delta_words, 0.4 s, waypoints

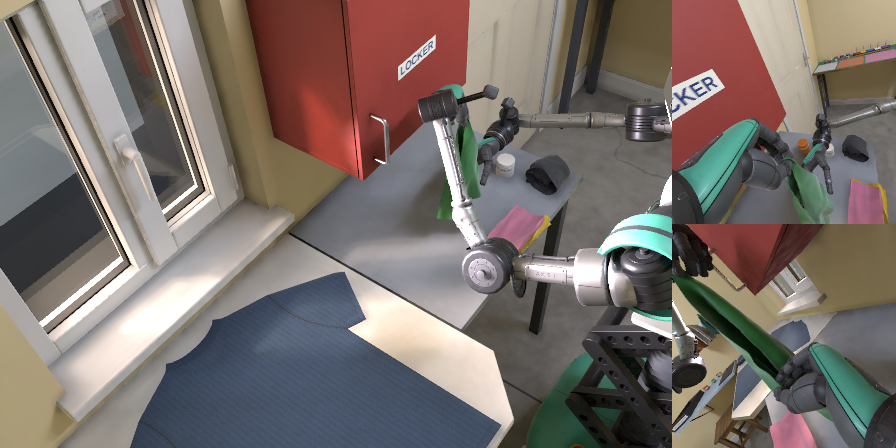R 235 1239 1256, 0 17 -98, -100 0 0, 2, tips 15 38 124, 21 56 125, 4 55 125, -12 53 122, -28 54 110. L 187 1025 1234, 31 93 20, 2 20 -98, 0, tips 15 -42 122, 21 -55 125, 4 -56 124, -12 -52 122, -28 -54 109. Base. Camera 2169, -7 73 68, 100 9 0

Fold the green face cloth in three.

R right 1 tipaway 0 close 2t500506500i500494500m500492500r500494500l501496500 L right 1 down 1 tipaway 0t502497499i500502498m500500500r500500500l500500500 B500500500
